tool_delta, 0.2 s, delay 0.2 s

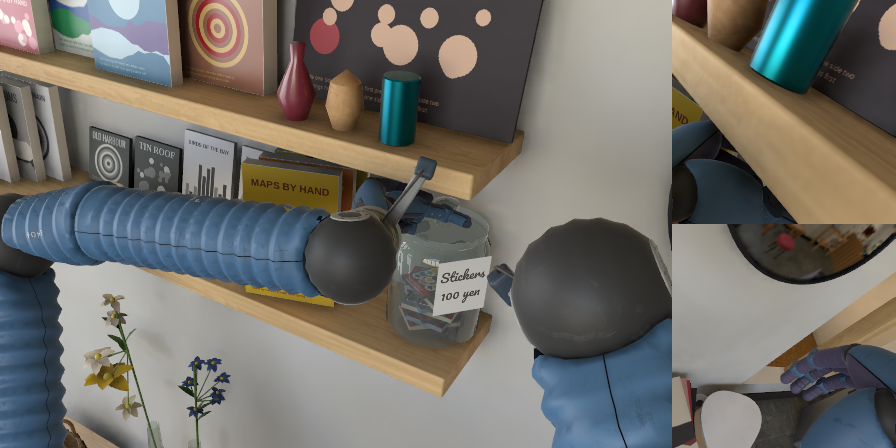R 245 425 360, 0 100 0, 97 0 22, 116, tips 15 -27 139, 23 111 142, 6 111 142, -11 111 137. L 142 375 749, 79 30 54, 55 5 -83, 32, tips 16 -7 144, 16 -74 142, 6 -35 74, -9 -32 70. Camera 551, 2 47 88, 100 -4 0

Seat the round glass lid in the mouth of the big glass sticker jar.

R500500500 L498501492500500499497t499499500i500500500m500500503r500500508
